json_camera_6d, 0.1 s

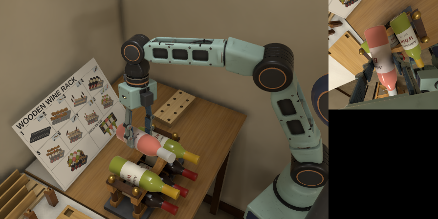R -76 82 1049, -1 87 50, 75 -32 58, 57. Base. Camera 1070, 0 -71 -71
{"arm": {"position": [-0.076, 0.082, 1.049], "rotation": [-0.666, -0.377, 0.644, 0.746, -0.325, 0.581], "gripper": 0.057}, "base": [0.000, 0.000, 0.000]}

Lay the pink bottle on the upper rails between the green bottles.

{"arm": {"position": [-0.056, 0.099, 1.063], "rotation": [-0.776, -0.415, 0.475, 0.629, -0.464, 0.623], "gripper": 0.046}, "base": [0.000, 0.000, 0.000]}
